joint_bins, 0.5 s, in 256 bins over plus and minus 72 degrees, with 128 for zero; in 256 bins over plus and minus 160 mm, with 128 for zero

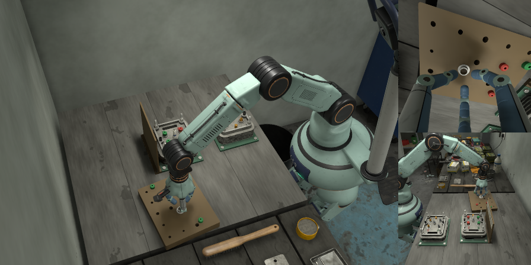R joints -9 38 78 -2 55 108, 560 89 66, -2 0 -100, -14 -99 1, 30, tips 0 -23 146, 20 12 146, -20 12 147. Torso joints 238. Base. Camera 791 884 1287, -24 -64 -73, -94 34 1

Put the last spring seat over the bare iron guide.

128 131 126 128 128 129 54 128 128 128 128 128 128 128 128 128 128 128 128 128
